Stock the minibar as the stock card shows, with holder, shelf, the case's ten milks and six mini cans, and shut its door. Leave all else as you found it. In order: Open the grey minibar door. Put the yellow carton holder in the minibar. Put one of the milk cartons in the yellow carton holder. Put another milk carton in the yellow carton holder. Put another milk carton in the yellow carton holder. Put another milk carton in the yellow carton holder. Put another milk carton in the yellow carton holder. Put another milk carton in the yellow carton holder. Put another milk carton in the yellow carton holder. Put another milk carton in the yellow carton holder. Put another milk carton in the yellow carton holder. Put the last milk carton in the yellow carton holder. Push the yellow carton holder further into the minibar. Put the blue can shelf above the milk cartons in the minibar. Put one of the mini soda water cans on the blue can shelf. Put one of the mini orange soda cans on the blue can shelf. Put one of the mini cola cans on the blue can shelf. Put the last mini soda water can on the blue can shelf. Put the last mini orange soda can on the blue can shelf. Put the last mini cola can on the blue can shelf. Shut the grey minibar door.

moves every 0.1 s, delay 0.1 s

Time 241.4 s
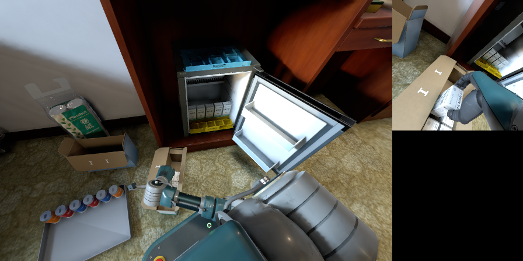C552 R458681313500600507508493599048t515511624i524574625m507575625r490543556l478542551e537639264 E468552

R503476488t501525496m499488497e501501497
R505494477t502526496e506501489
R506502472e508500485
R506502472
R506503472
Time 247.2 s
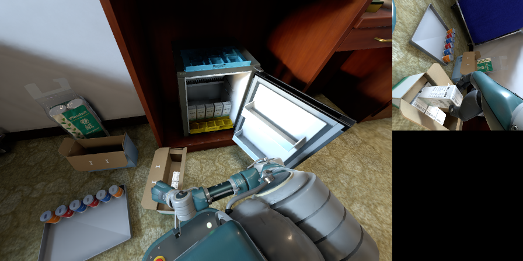C552 R461674295500587549401495509034t515521624i524571625m506571625r490540565l479539559e564622294 E468552

Rt504537486r500500497l501500497
Rt504538485i498480494m499480493r500500497
Rr500500497l500500498
Rr500500497l500500498
hold
Rt504537486r500501497l500501498
hold
R500497499t503535487m499481493r500501498l500501498
R500485499t503534487i497482495m499482493r500501498l500501498
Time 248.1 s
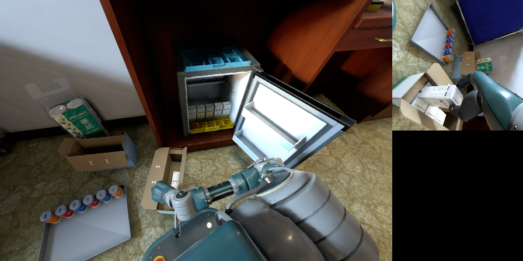C552 R461674295500587549401495509033t515523624i524570625m506571625r490540558l478540553e564622294 E468552

R499474500t503534488
R499480500t503533488r500501499l500501499
R500492499m500483494r499502499
hold
hold
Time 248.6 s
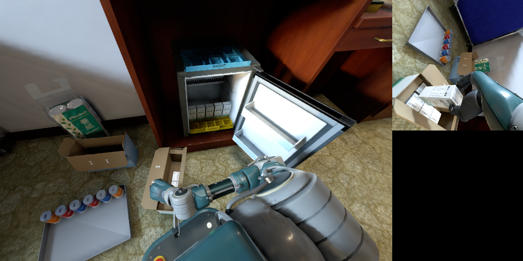C552 R461667295500587549401495509033t516523624i523570625m506571625r490542556l478542551e564621295 E468552

hold
hold
Rt502532489i498483495
R499499499
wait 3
R502474503499501499500
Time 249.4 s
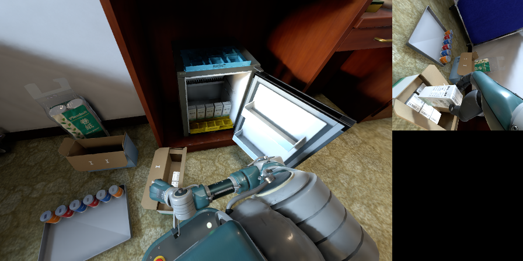C552 R460667295500587549401495509033t516523624i524570625m507571625r490543556l478542551e563621295 E468552

R505453510498504498500e496490518
R515462529498511498500
R527484548499520498500
R533494558500524499500
R533496559501524500500
